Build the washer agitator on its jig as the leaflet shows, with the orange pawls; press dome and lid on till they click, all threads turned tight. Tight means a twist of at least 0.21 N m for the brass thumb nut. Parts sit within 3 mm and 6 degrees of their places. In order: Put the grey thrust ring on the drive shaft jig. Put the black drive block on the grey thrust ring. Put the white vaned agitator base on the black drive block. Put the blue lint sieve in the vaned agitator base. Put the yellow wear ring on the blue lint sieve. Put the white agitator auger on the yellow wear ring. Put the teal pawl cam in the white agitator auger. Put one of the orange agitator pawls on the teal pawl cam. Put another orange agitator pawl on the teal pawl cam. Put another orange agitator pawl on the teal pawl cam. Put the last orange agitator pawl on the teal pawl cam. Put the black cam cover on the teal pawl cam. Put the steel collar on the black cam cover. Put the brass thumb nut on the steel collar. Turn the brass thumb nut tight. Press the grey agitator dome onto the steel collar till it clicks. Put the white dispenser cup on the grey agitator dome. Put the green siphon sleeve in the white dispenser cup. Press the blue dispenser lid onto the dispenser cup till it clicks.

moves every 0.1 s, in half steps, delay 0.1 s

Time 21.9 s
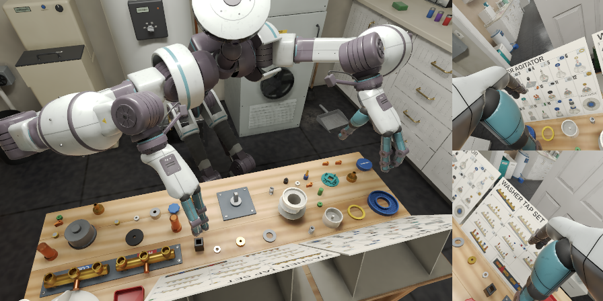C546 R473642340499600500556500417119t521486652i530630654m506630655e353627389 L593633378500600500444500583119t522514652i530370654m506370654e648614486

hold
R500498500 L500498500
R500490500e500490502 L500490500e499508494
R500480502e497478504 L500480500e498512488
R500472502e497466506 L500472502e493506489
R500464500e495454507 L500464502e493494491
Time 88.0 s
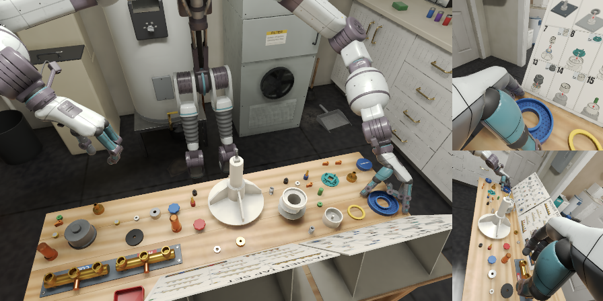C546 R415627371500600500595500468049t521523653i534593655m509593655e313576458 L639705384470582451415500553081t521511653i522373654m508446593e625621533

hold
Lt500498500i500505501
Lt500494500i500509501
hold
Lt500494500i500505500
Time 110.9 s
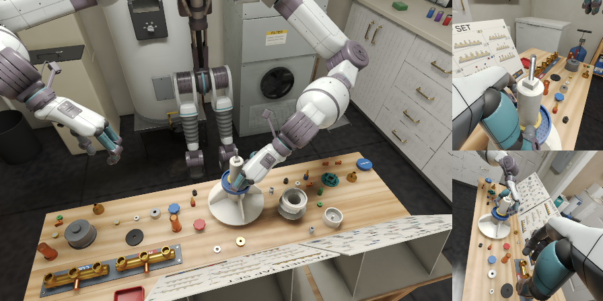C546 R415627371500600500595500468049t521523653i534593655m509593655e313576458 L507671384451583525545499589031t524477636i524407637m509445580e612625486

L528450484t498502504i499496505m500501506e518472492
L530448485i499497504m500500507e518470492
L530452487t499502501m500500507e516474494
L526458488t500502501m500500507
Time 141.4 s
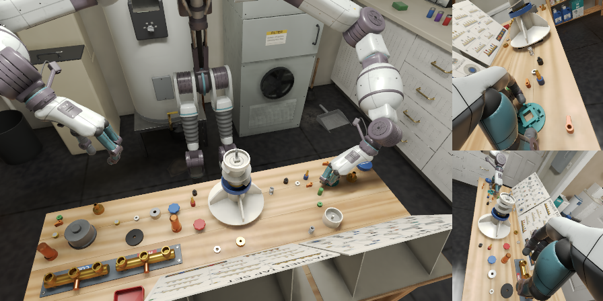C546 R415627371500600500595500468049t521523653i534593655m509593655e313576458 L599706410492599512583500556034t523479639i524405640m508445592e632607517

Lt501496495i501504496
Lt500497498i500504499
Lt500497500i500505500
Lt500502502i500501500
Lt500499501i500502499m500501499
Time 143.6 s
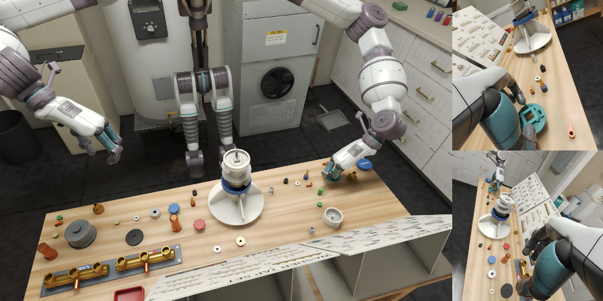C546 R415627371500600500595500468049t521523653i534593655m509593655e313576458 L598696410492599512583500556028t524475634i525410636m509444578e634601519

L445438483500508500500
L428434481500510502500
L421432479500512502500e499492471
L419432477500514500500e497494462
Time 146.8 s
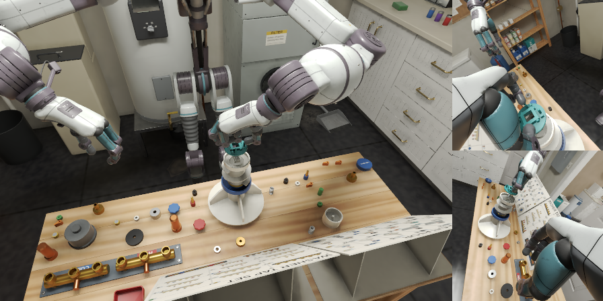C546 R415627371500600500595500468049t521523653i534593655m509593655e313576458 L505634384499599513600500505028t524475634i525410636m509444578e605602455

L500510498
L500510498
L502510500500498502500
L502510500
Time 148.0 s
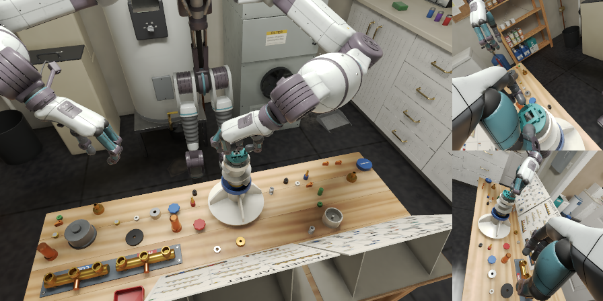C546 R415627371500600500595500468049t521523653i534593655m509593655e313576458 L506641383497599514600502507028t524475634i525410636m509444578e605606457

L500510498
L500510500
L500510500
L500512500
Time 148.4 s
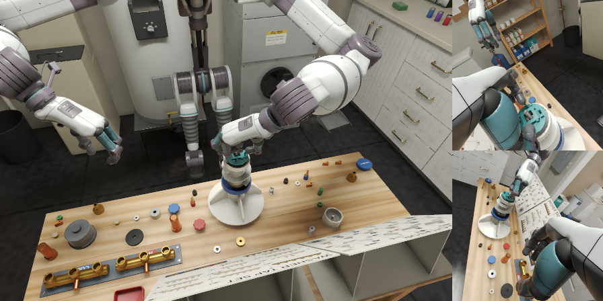C546 R415627371500600500595500468049t521523653i534593655m509593655e313576458 L506643383497599514600502507028t524475634i525410636m509444578e605607458

L500512500
L500512500
L500510500
L500510500
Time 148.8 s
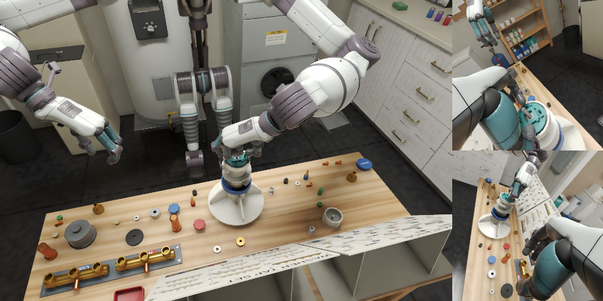C546 R415627371500600500595500468049t521523653i534593655m509593655e313576458 L506646383497599514600502507028t524475634i525410636m509444578e604608458

L500510500e503498503
L500508500501500502500
hold
L500502500500500500500
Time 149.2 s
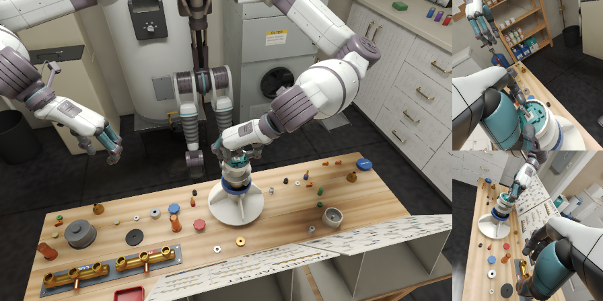C546 R415627371500600500595500468049t521523653i534593655m509593655e313576458 L506647383496599514600503507028t524475634i525410636m509444578e605608458

L500500500
hold
hold
R500498500
hold
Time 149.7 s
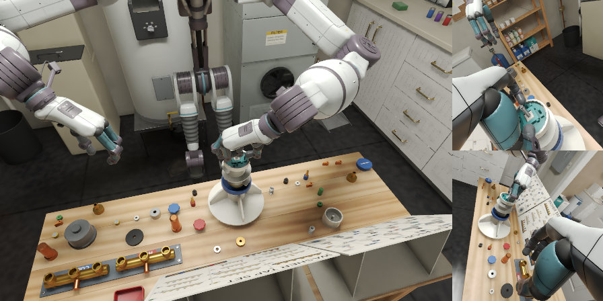C546 R415627371500600500595500468049t521523653i534593655m509593655e313576458 L506647383496599514600503507028t524475634i525410636m509444578e605608458

hold
Lt500497499i501504499
Lt500499500i500501500
Lt500501500i500499500
hold
Lt500502500i500498500
Li500498500m500501505
Lm500500507
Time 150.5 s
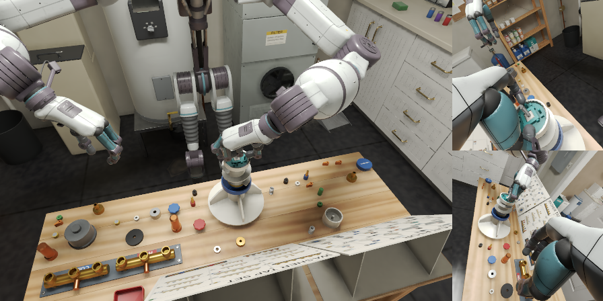C546 R415627371500600500595500468049t521523653i534593655m509593655e313576458 L506647383496599514600503507030t524476634i525409636m509444578e605608459

Lm500500507
L500492500m500500508
L501476496m500501506
L501458494t500500499m500501506
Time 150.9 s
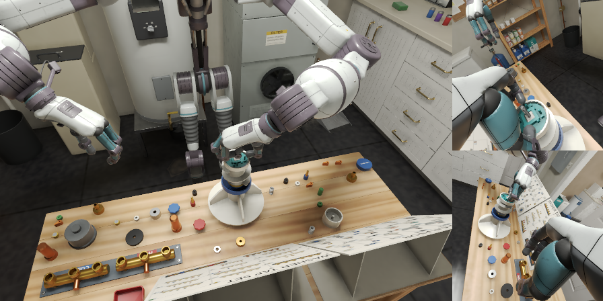C546 R415627371500600500595500468049t521523653i534593655m509593655e313576458 L506646383496599514600503507030t524477634i525408636m509445588e605608458

L502446492
L502446492
L501454494
L501470496
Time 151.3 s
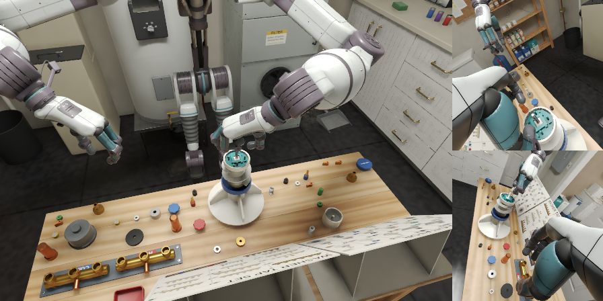C546 R415627371500600500595500468049t521523653i534593655m509593655e313576458 L506635382496599514600503507030t524477633i525408636m509446592e605604456

hold
hold
L500500500
hold
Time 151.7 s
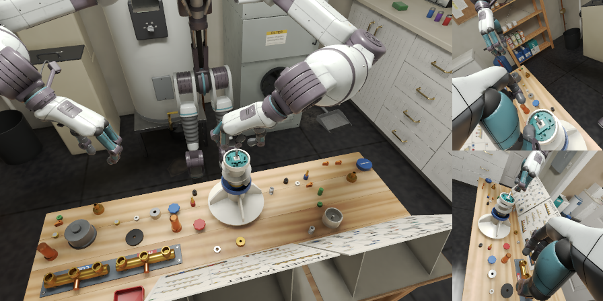C546 R415627371500600500595500468049t521523653i534593655m509593655e313576458 L507632381496599514600503507030t524477633i525408636m509446593e605602455

hold
hold
Lt500501504i499496505
Lt500510514i497486515
Lt502524519i497473517
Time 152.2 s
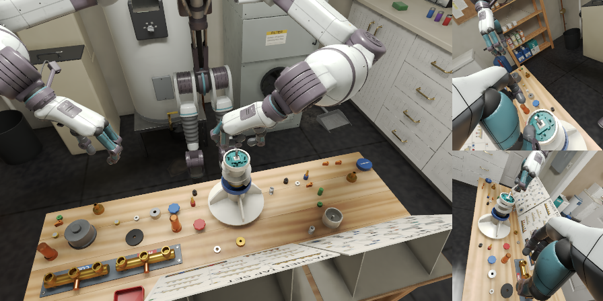C546 R415627371500600500595500468049t521523653i534593655m509593655e313576458 L507632381496599514600503507032t524477635i524405639m509446593e605602455

Lt500533514i498469510
Lt498527505i500482503
Lt496514500i500492500
Lt497505499i500497500
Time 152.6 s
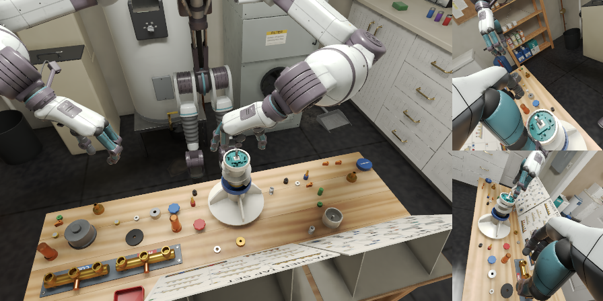C546 R415627371500600500595500468049t521523653i534593655m509593655e313576458 L507632381496599514600503507083t523512652i521373653m509446593e605602455

hold
hold
hold
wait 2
L503482503500494500500t500492501i500503501
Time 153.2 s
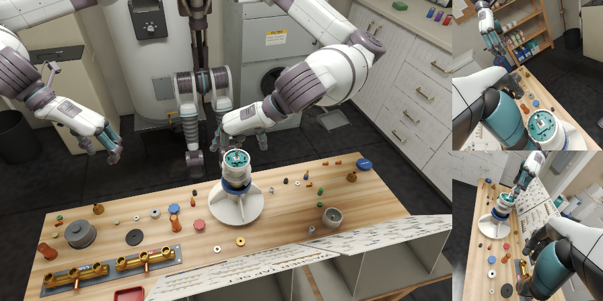C546 R415627371500600500595500468049t521523653i534593655m509593655e313576458 L507632381496599514600503507084t521513652i521372653m509446593e605602455

L509464506500486500500t500488501i500507501
L526452512498478500500t500486501i500510501
L544454523498470500500t500488500i500510500e554472548
L558462532498466500500t500489500i500510500e564472567
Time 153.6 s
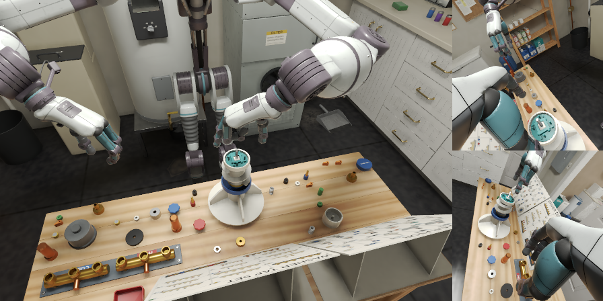C546 R415627371500600500595500468049t521523653i534593655m509593655e313576458 L509626382496599513599502516069t521502653i521380655m509446593e609599458

L563476536500464502500t500489500i500510500e563480579
L562490533500462502500t500489500i500511500
L560498533498462500500t500489500i500511500
L554502531498462500500t500489500i500511500
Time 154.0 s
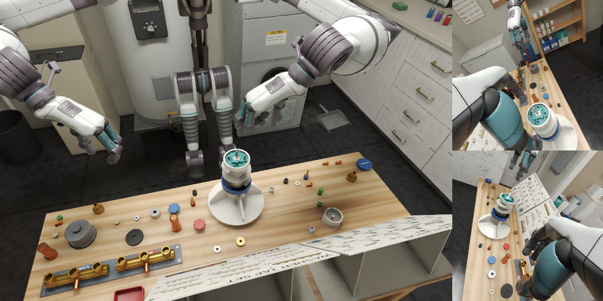C546 R415627371500600500595500468049t521523653i534593655m509593655e313576458 L523620390492599510589503545047t521487653i521394655m509446593e625594478

L553504529498462500500t500490500i500511500
L551508529500462500500t500491500i501511500
L551510529500462500500t500492500i501511500
L549514526498462500500t500492500i501506500
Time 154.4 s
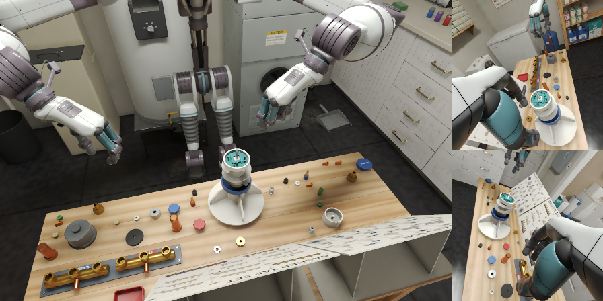C546 R415627371500600500595500468049t521523653i534593655m509593655e313576458 L534621396490599507573503568028t521475653i522408655m509446593e633590495

L545514525499462498500t500498500i500505500
L543514525499462498500t500498500i500504500
L543516525499462498500t500497500
L541518524499462498500t501493499i501507499m500500499
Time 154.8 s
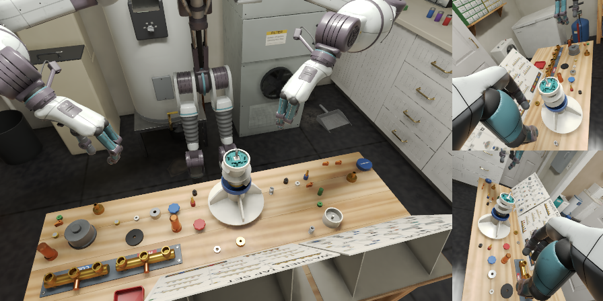C546 R415627371500600500595500468049t521523653i534593655m509593655e313576458 L543624401489599503554503584021t521471653i522414655m509446593e637587506

L541520524499462498500t500501500i500501500m500500501
L540520522499462498500t500499500i500501500
L540520522500462498500t500501501i500498501m500500501
L538520521500462498500i500499500
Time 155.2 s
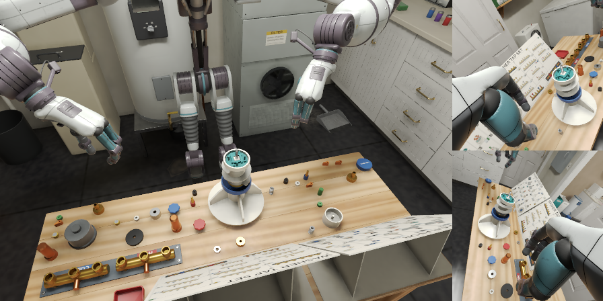C546 R415627371500600500595500468049t521523653i534593655m509593655e313576458 L553628406490600499524503597017t521468653i523417655m509446593e640582520

L538522521499462498500
L536522521499462498500
L536524521501462496500e505490524
L536524521501462496500e502492517
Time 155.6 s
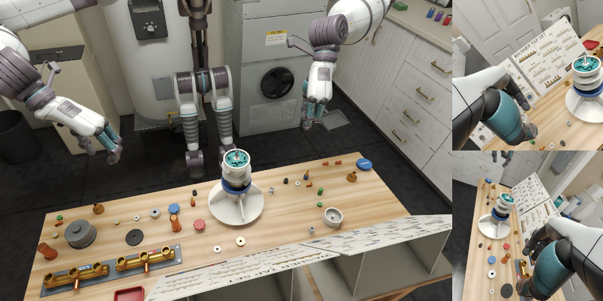C546 R415627371500600500595500468049t521523653i534593655m509593655e313576458 L561633411492600496496504600016t522468654i523416655m509446593e641580527

L533522518501466496500
L520516511500478498500
hold
hold
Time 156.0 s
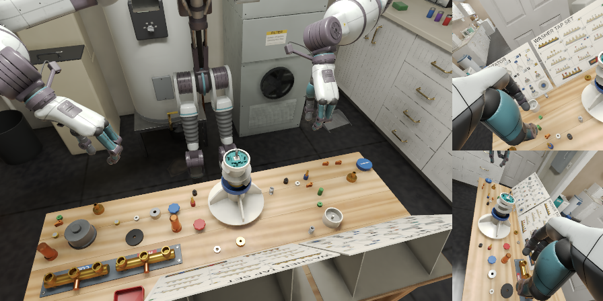C546 R415627371500600500595500468049t521523653i534593655m509593655e313576458 L567637414494600495476504597016t522468654i523416655m509446593e641579529

hold
L513512507500484498500
L527524517500468498500
L534530520500462498500
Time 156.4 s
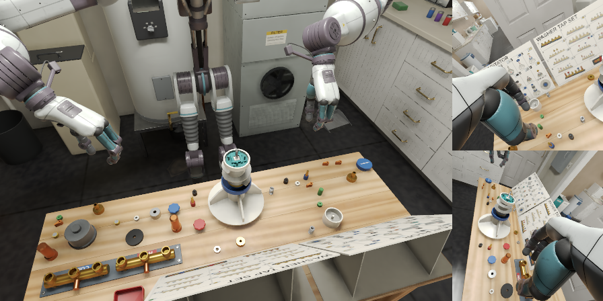C546 R415627371500600500595500468049t521523653i534593655m509593655e313576458 L569638415495600495468503595016t522468654i523416655m509446593e641580530

L534530520500462498500
L533530518500462498500
L533532518503462497500
L533534518503462497500
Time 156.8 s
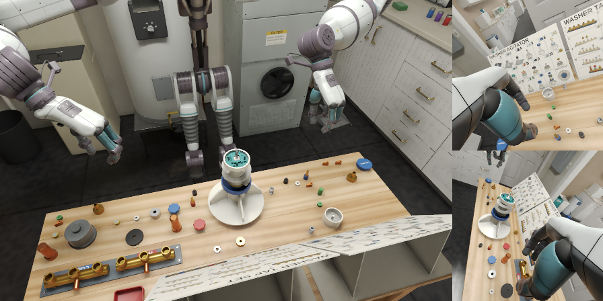C546 R415627371500600500595500468049t521523653i534593655m509593655e313576458 L576645419497600493443504582016t522468654i523416655m509446593e640583530

L531536518501462496500
L531538518501460496500
L531542518503460497500e494528484
L531544516502462499500
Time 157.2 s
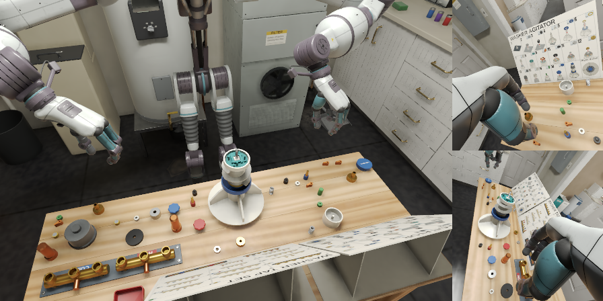C546 R415627371500600500595500468049t521523653i534593655m509593655e313576458 L582651422500600494425504566016t522468654i523416655m509446593e639587529

L529544515502462499500
L527548515503460497500
L527550515503460497500
L525554514504462499500
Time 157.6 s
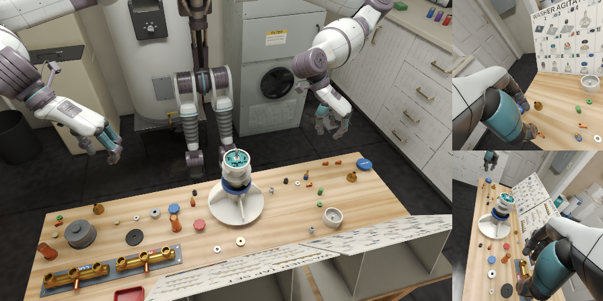C546 R415627371500600500595500468049t521523653i534593655m509593655e313576458 L590662426502600495408504538016t522468654i523416655m509446593e637596526

L525556514504462499500
L524560512503462497500
L522566511503462497500
L518574510502462499500e476548480
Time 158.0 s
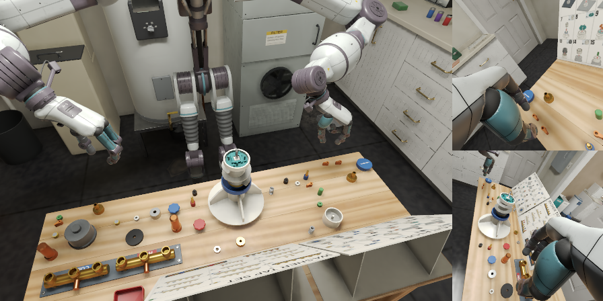C546 R415627371500600500595500468049t521523653i534593655m509593655e313576458 L595674429504600498401504511016t522468654i523416655m509446593e633605524

L515578508502462499500e476548480
L511578505502468499500
L505574503502476499500
L502558500500486500500
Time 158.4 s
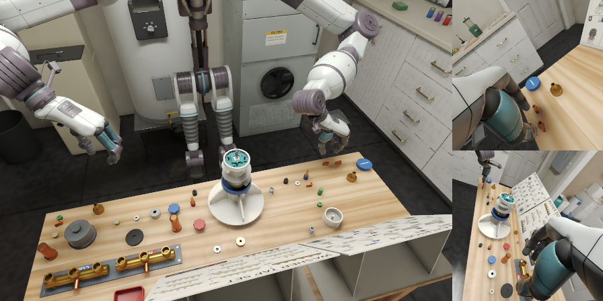C546 R415627371500600500595500468049t521523653i534593655m509593655e313576458 L598689430504600500401504488016t522468654i523416655m509446593e629613521

L500540500
L500520500
hold
hold
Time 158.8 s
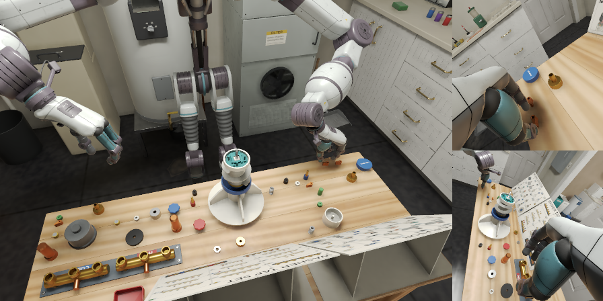C546 R415627371500600500595500468049t521523653i534593655m509593655e313576458 L598698431504600501402504482016t522468654i523416655m509446593e626618520

hold
L501508502500504498500
L501514502500506498500
L501520502500506500500
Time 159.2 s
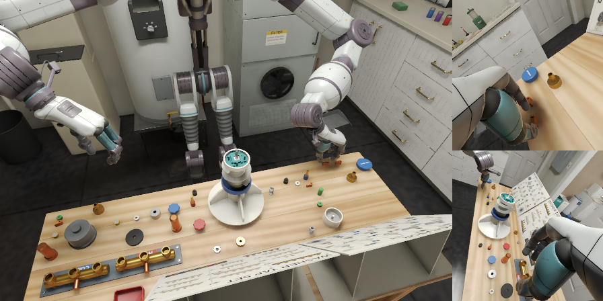C546 R415627371500600500595500468049t521523653i534593655m509593655e313576458 L599700431505600501401505484016t522468654i523416655m509446593e626618520

L502520500
L501520502500502500500
L500518500
hold
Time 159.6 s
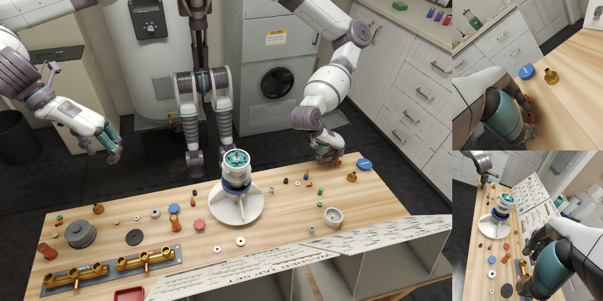C546 R415627371500600500595500468049t521523653i534593655m509593655e313576458 L599704431505600501401505486016t522468654i523416655m509446593e625619521

L500504500
Lt500496500i500503500
Lt500494500i500504500
hold
Lt500494499i500504500
